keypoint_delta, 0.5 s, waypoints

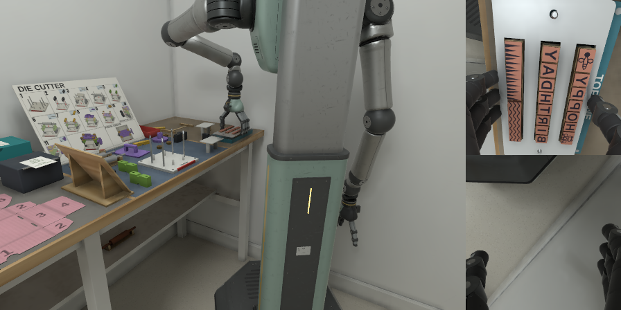R 529 774 1127, 5 100 1, -22 0 98, 126, tips 0 -75 145, 23 74 147, 0 74 147, -23 74 147. L 9 351 1338, -1 100 -1, -88 0 48, 100, tips 0 61 145, 23 -56 146, 0 -56 147, -23 -56 146. Base. Camera 1207, 1 34 94, 100 -2 0

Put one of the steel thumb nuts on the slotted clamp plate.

R500500500t500500500i500500500m500500500r500500500 L500499500491501504508501495t500503500i500494500m500494500r500494500 B500500500
